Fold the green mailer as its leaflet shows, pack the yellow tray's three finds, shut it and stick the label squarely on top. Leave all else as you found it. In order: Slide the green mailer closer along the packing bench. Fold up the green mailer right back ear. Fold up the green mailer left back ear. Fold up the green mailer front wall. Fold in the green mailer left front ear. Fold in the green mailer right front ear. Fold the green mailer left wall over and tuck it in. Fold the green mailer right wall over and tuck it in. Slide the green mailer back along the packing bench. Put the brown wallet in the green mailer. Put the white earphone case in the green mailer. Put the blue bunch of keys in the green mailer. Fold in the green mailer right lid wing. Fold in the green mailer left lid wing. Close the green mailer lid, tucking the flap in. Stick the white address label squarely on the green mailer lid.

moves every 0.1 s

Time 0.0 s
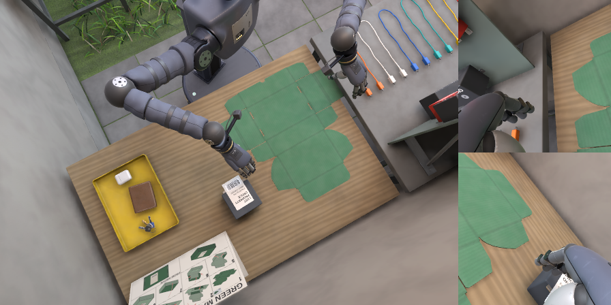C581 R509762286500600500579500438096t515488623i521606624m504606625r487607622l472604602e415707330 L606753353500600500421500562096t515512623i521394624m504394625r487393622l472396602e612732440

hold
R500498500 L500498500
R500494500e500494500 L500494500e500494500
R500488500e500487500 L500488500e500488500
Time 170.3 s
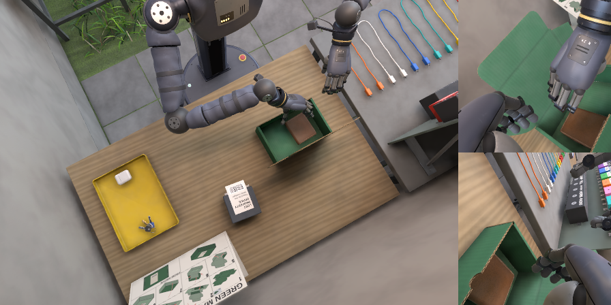C581 R557758323520585452593500538075t515502626i521591625m504593625r487592621l472597606e452736315 L584737352500598482503518598068t515495624i521412625m504412625r488412622l472411609e626701454

R442501474497516501500i500496500m500495500r500496500l500496501
R442501476497516501500t500502498m500496500l500497501
R442501477497515500500t500501500i500495500m500496500l500497501
R442502477498515500500t500502500i500499500m500498500e445490509
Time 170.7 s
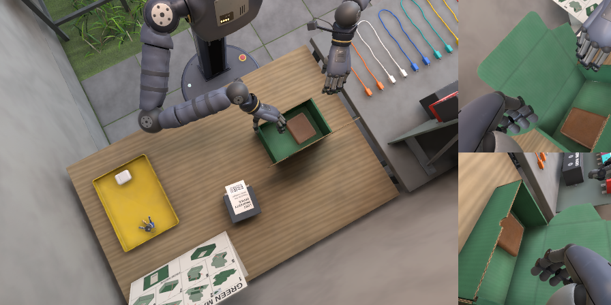C581 R532758312508583445599501516066t515505624i521586625m504587625r487588621l473591608e429735317 L584737352500598482503518598068t515495624i521412625m504412625r488412622l472411609e626701454

R441502477498515500500e445486512
R441502478498515500500e445483516
R441501479498514500500i500501500
R442501479499514500500
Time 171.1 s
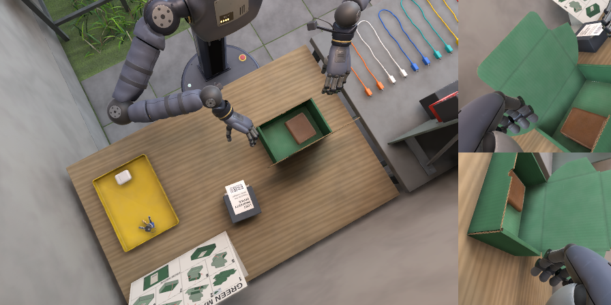C581 R506759303497582442600500494065t515507624i521586625m504587625r487588621l473589609e405728323 L583737352500598482503518598068t515495624i521412625m504412625r488412622l472411609e626701454

R441501479499514499500
R441502480499514499500
R441502480499514499500
R441501480499514499500
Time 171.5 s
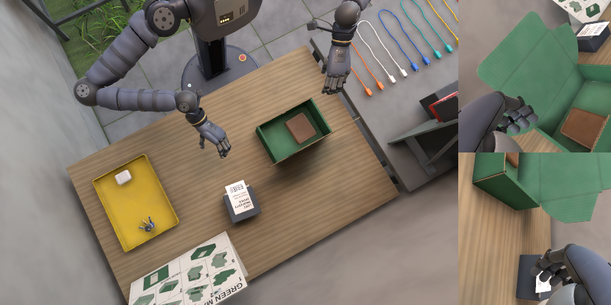C581 R480760294486581443597498474065t515507624i521587625m504587625r487588621l473589609e384714336 L583737352500598482503518598068t515495624i521412625m504412625r488412622l472411609e626701454

R440501480500514499500
R440501481500514499500
R440502481500515499500
R440502481500515499500
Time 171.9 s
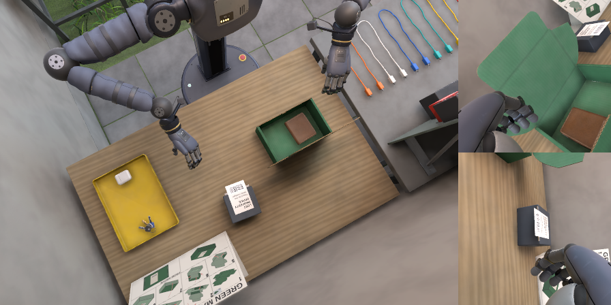C581 R455760286476581447589496454065t515507624i521587625m504587625r487588621l473589609e374694349 L583737352500598482503518598068t515495624i521412625m504412625r488412622l472411609e626701454

R440502481500514499500
R440502482500514499500e493475524
R439502482501514499500
R439502482501515498500
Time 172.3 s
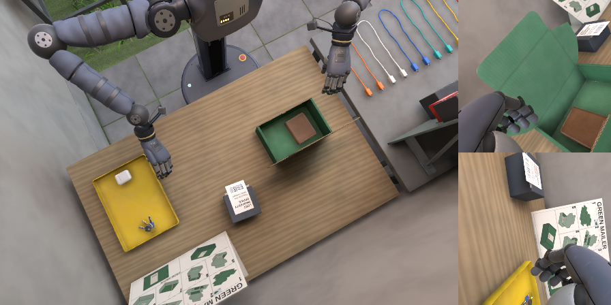C581 R428761278467582453577495437065t515507624i521587625m504587625r487588621l473589609e371683359 L583737352500598482503518598068t515495624i521412625m504412625r488412622l472411609e626701454

R439503483502515498500
R440504483502515499500
R440507484503516499500
R441511485505519498500
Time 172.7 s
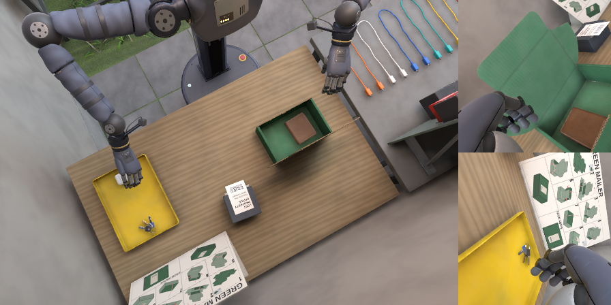C581 R402763271460585464561495421065t515507624i521587625m504587625r487588621l473589609e371678363 L583737352500598482503518598068t515495624i521412625m504412625r488412622l472411609e626701454

R454511489505516498500
R478506495
hold
hold
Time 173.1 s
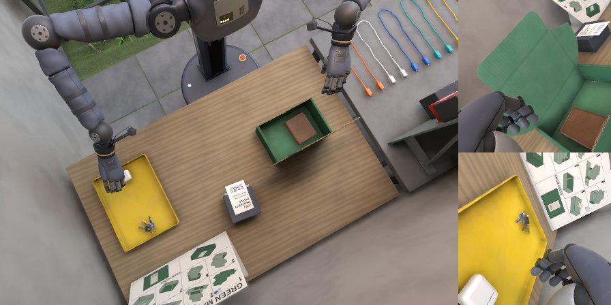C581 R390766268458587474549498413065t515507624i521587625m504587625r487588621l473589609e371678361 L583737352500598482503518598068t515495624i521412625m504412625r488412622l472411609e626701454

hold
hold
R500518500
R500535500
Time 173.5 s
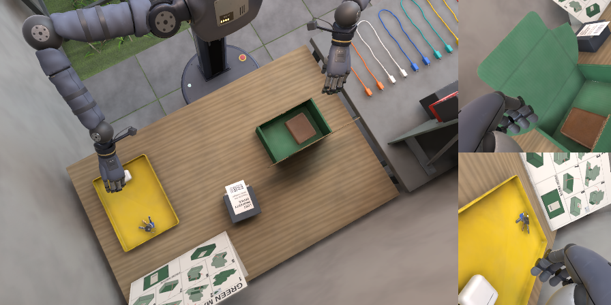C581 R390769269457587474549498413065t515507624i521587625m504587625r487588621l473589609e371679360 L583737352500598482503518598068t515495624i521412625m504412625r488412622l472411609e626701453

R500543500
R500541500
R501531501
R500519501
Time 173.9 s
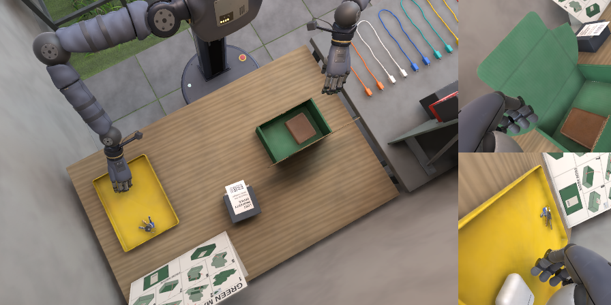C581 R390785269457587474549498413065t515507624i521587625m504587625r487588621l473589609e371690355 L583737352500598482503518598068t515495624i521412625m504412625r488412622l472411609e626701454

R500508500
hold
hold
Rt500504500i500495500m500496500r500496500l500495500
